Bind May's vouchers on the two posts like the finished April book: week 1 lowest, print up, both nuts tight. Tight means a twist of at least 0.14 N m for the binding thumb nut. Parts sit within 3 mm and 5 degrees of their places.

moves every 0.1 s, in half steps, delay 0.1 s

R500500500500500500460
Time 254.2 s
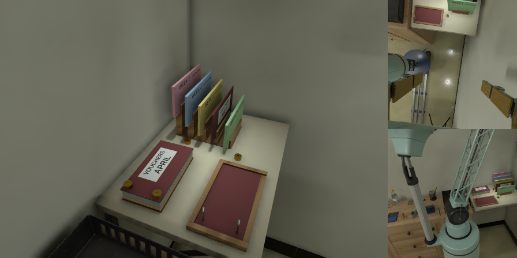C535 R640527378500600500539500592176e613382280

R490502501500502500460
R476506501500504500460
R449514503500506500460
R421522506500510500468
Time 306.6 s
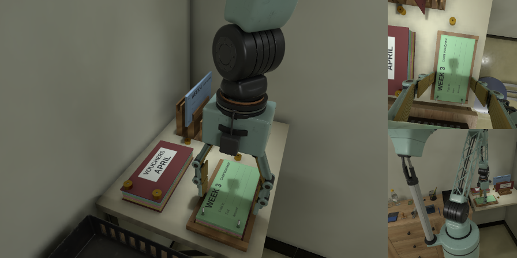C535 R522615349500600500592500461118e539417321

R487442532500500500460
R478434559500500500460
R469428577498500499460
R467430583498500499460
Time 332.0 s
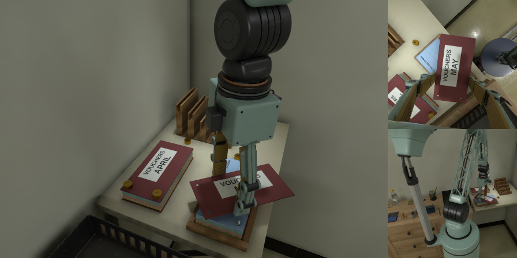C535 R521606349499600500538500408109e542410315

R502498501500424500500
R502500501500426500500
R502500501500440500500
R500502500500458500500
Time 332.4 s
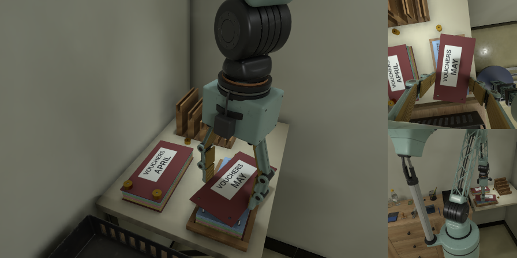C535 R521606349500600500578500438109e542410315

R500504500500476500500
R499508502
hold
R500502500500500500500
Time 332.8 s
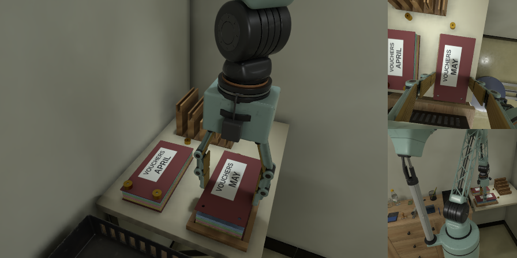C535 R521607349500600500592500461109e542411316

hold
hold
R500506500
R500512500
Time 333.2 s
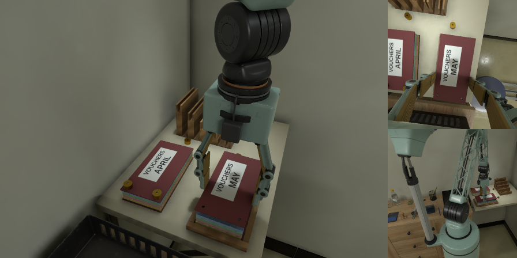C535 R521607349500600500592500461109e542411316

R500512500
hold
hold
R500506500
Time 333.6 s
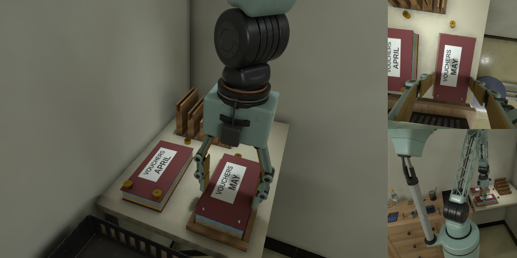C535 R521609349500600500592500461109e541413317

R500514500500500500513
hold
hold
hold
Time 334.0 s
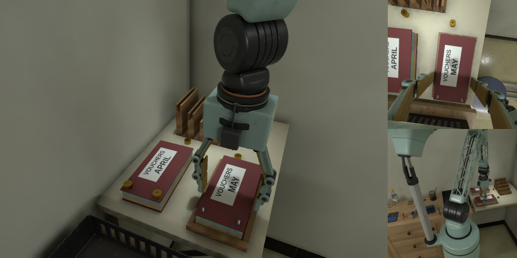C535 R521611349500600500592500461120e540414319

hold
hold
R502486501
R502472508500498500460
R511470540500488500460
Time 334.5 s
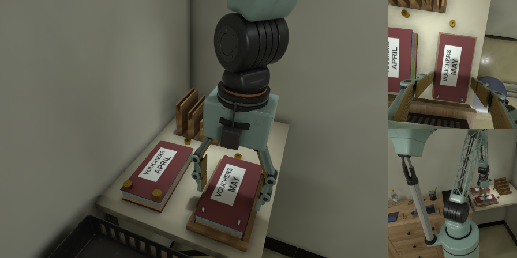C535 R521610349500600500592500461122e541413318

R519480575500480500460
R526490596498476499460
R527494601500474500460
R529498605501472498460
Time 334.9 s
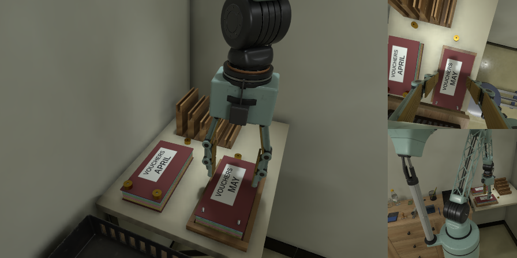C535 R525605363499600499596500473085e547413321

R529500605503472499460
R528500604503474499469
R526506598504474500500
R519528575506480499500
